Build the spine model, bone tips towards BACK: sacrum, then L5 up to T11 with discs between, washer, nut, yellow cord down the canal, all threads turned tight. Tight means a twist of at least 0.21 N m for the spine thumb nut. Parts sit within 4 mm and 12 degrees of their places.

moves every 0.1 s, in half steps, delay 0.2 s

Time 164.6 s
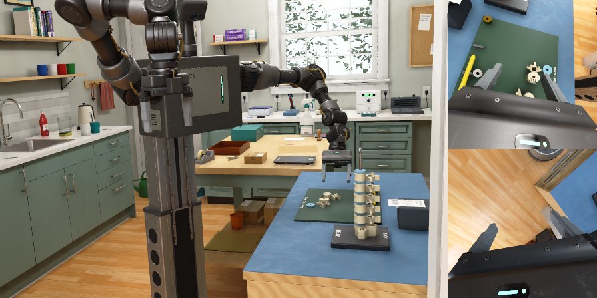C510 R461539544500600500574500567110e406456572 L597622710480571432404500528082e589522792

L499514528
L500506512
hold
hold
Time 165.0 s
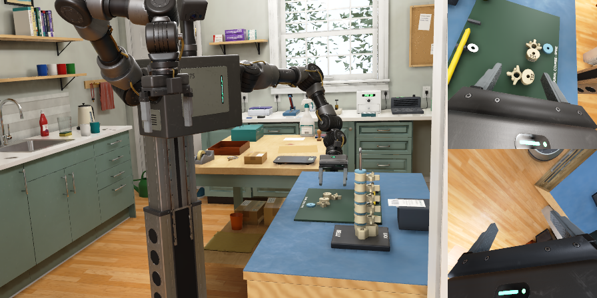C510 R461539544500600500574500567110e406456572 L597627720480571432404500528082e588522794

hold
L500516493
L497532486
L496544483
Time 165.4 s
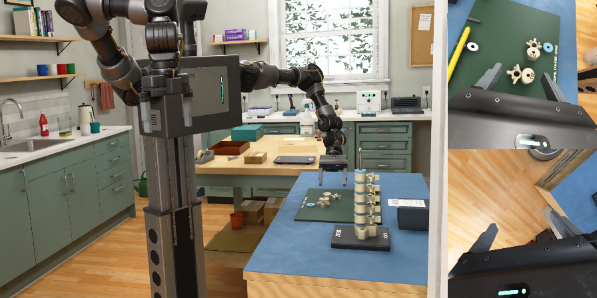C510 R461539544500600500574500567110e406456572 L597628720480571432404500528082e589523793

L495546485
L497538489
L496528495e514516478
L498514499
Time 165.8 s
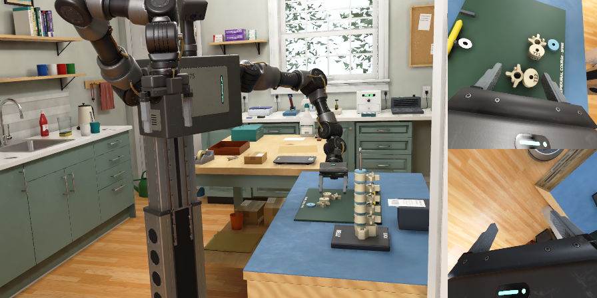C510 R461539544500600500574500567110e406456572 L597637717480571432404500528082e592529788

hold
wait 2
L500500500500500500460
L500500500500500500460
L500500500500500500460
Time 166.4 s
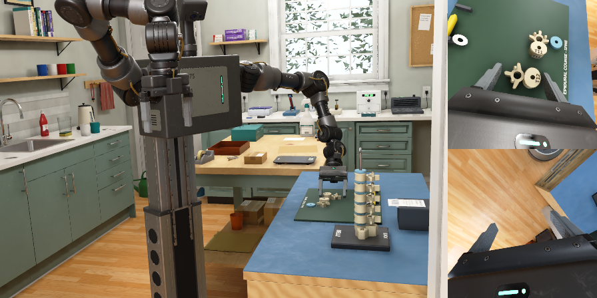C510 R461539544500600500574500567110e406456572 L596638717480571432404500528082e593530786

L500500500500500500460
L500500500500500500490
L500500500500500500490
L500488500500500500490
